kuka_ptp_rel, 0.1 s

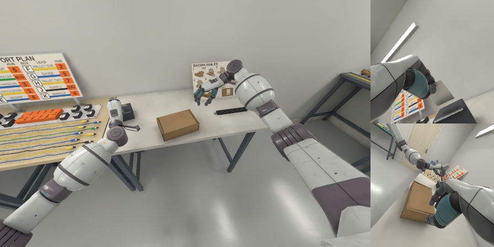R joints 73 32 -34 69 98 -90 -68, 801 -197 1025, 0 26 -97, -1 97 26, 31, tips 22 32 153, 30 84 155, 6 84 155. L joints 45 43 -41 101 -55 -54 96, 845 328 1018, 87 26 -41, -39 -13 -91, 0, tips 21 -51 152, 28 -65 155, 6 -66 154. Torso joints 509. Base. Head -7 45. Camera 176 -10 1482, 70 -9 -71, -12 -99 0

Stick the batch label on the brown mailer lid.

R: PTP_REL {A1 -0.09, A2 -0.01, A3 -0.01, A4 -0.09, A5 0.00, A6 0.01, A7 -0.09}
R: GRIP(31.6)
L: PTP_REL {A1 -0.01, A2 -1.32, A3 -0.86, A4 1.21, A5 -0.76, A6 -1.28, A7 -1.09}
